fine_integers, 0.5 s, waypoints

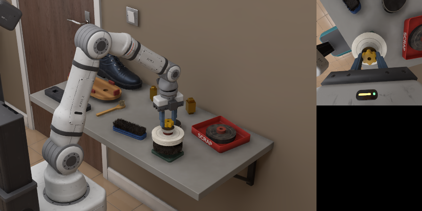R 519 -58 146, 0 0 -100, 95 -31 0, 40. Base. Camera -728 -1241 1169, 62 62 -48, 71 -71 1
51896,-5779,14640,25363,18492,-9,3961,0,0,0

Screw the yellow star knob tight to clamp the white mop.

51559,-5891,14688,31283,2566,5,2976,-1,0,0
